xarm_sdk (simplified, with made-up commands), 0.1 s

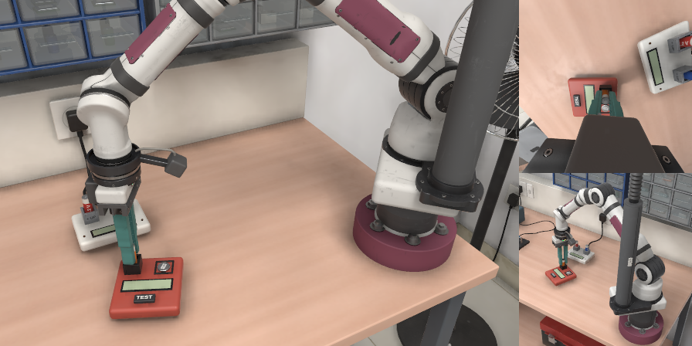R 394 239 64, 0 0 -100, 28 -96 0, 13. Camera 49 711 567, 24 -80 -55, -95 -30 1
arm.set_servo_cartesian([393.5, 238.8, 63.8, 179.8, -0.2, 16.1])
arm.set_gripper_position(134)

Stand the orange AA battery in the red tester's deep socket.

arm.set_servo_cartesian([392.3, 239.4, 61.8, 179.8, -0.2, 16.1])
arm.set_gripper_position(294)
